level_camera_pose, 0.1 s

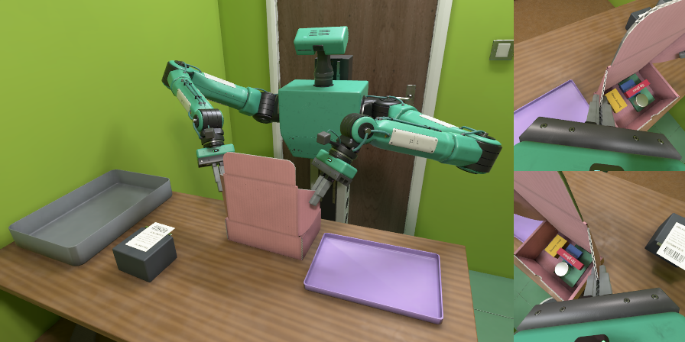R -134 465 875, 16 82 -55, -96 -1 -29, 2. L 113 445 741, -57 79 -24, -39 1 92, 3. Base. Camera 621, -3 43 90, 100 7 0
R467616469516582445404499471002 L528611435443579476461501592003 B500500500

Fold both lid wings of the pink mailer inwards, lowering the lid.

R470617469503582444400500495003 L527611438451579463440500580003
